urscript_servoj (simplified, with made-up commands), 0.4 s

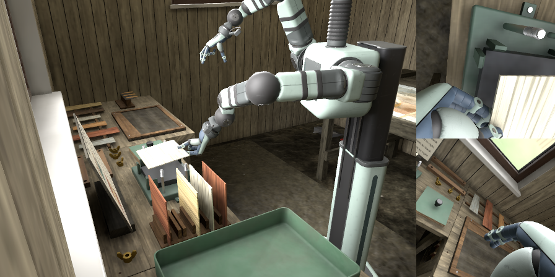R joints 157 -15 -62 117 -60 -17 -10, 437 -354 361, 0 0 -100, 100 0 0, 81, tips 13 -11 103, 20 89 104, 5 90 105, -9 34 56. L joints 94 15 67 95 47 39 156, 599 23 118, 98 -16 -14, 15 5 99, 0, tips 13 -35 104, 21 -44 106, 5 -44 105, -9 -36 47. Torso joints 749. Base. Camera 569 1078 611, -6 -92 -40, -100 8 -3
right: servoj([2.7331, -0.2575, -1.0895, 2.0436, -1.0496, -0.2953, -0.1716])
right: rq_move(0)
right: set_thumb([0.013, -0.011, 0.103])
right: set_index([0.020, 0.089, 0.104])
right: set_middle([0.005, 0.090, 0.105])
right: set_ring([-0.009, 0.034, 0.056])
left: servoj([1.6479, 0.2641, 1.1648, 1.6662, 0.8176, 0.6805, 2.7241])
left: rq_move(255)
left: set_thumb([0.013, -0.035, 0.104])
left: set_index([0.021, -0.044, 0.106])
left: set_middle([0.005, -0.044, 0.105])
left: set_ring([-0.009, -0.036, 0.047])
set_torso([0.749])
set_base([0.000, 0.000, 0.0000])

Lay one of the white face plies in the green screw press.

right: servoj([2.7326, -0.2565, -1.0896, 2.0430, -1.0496, -0.2953, -0.1718])
right: set_thumb([0.013, -0.010, 0.103])
left: servoj([1.5979, 0.2914, 1.1274, 1.6322, 0.7253, 0.6162, 2.6383])
left: set_thumb([0.016, -0.053, 0.094])
left: set_index([0.017, -0.033, 0.101])
left: set_middle([0.005, -0.035, 0.100])
left: set_ring([-0.009, -0.037, 0.046])
